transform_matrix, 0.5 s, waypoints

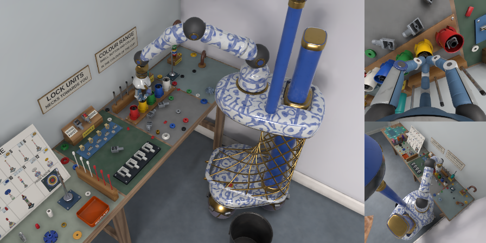R 596 160 96, 6 4 -100, 96 28 7, 1, tips 0 -8 146, 8 5 146, -7 5 146. Base. Camera -87 1408 1376, 24 -65 -72, -94 -34 0
matrix: -0.283 0.957 0.065 0.596 0.959 0.282 0.036 0.160 0.016 0.072 -0.997 0.096; gripper: 0.001; thumb: 0.000 -0.008 0.146; index: 0.008 0.005 0.146; middle: -0.007 0.005 0.146
base: 0.000 0.000 0.000

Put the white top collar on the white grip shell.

matrix: -0.284 0.957 0.065 0.594 0.959 0.282 0.036 0.160 0.016 0.073 -0.997 0.104; gripper: 0.022; thumb: 0.000 -0.019 0.147; index: 0.017 0.010 0.147; middle: -0.017 0.010 0.147
base: -0.001 0.000 0.001
